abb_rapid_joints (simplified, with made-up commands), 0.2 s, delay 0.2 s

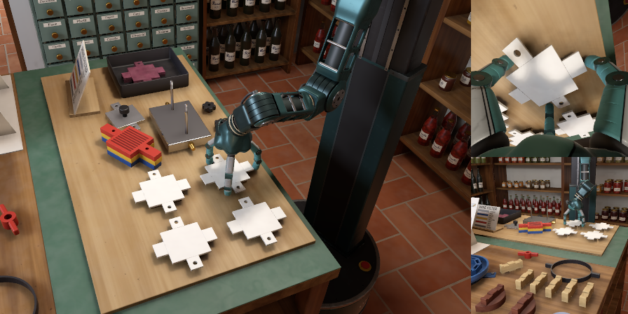R joints -1 8 102 -40 -100 -110, 434 -62 32, 0 0 -100, -17 99 0, 125, tips 0 -71 152, 61 35 152, -61 35 153. Torso joints 742. Base. Camera 1082 557 856, -55 -52 -65, -72 69 6
MoveAbsJ [-1.2,8.5,102.2,-40.0,-100.4,-109.8], v10, fine, tool0;
g_MoveTo 125.3;
Set_thumb [0.0,-71.4,152.2];
Set_index [61.5,35.5,152.0];
Set_middle [-61.1,35.3,152.6];
Set_torso [741.6];
Set_base [0.0,0.0,0.0];

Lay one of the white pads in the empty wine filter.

MoveAbsJ [-0.5,7.5,103.6,-39.0,-98.0,-113.5], v30, fine, tool0;
g_MoveTo 97.9;
Set_thumb [0.0,-58.4,152.2];
Set_index [48.3,28.0,152.0];
Set_middle [-49.8,28.6,152.5];
Set_base [0.1,0.0,0.0];
